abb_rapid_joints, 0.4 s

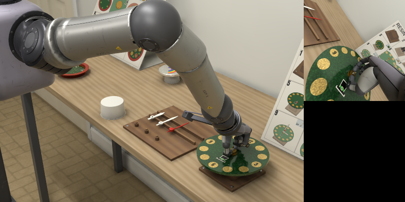R joints 148 62 -17 109 -13 4 -58, 427 -361 59, 0 1 -100, 99 17 0, 6, tips 14 26 90, 16 51 91, 6 38 53, -8 36 47. Torso joints 827. Base. Camera -325 -1058 747, 52 72 -47, 80 -60 -4
MoveAbsJ [147.8,62.0,-16.9,108.9,-12.6,3.6,-58.3], vmax, fine, tool0;
g_MoveTo 6.4;
Set_thumb [13.7,25.5,90.0];
Set_index [16.1,51.1,91.4];
Set_middle [5.7,38.0,52.7];
Set_ring [-8.2,35.5,47.3];
Set_torso [827.4];
Set_base [0.0,0.0,0.0];

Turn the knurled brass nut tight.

MoveAbsJ [136.8,46.5,-10.0,118.2,25.3,35.8,-40.9], vmax, fine, tool0;
g_MoveTo 0.0;
Set_thumb [15.1,31.6,87.1];
Set_index [16.3,43.5,87.9];
Set_middle [5.7,38.0,52.6];
Set_ring [-8.2,35.6,47.2];
Set_base [0.0,0.2,0.0];
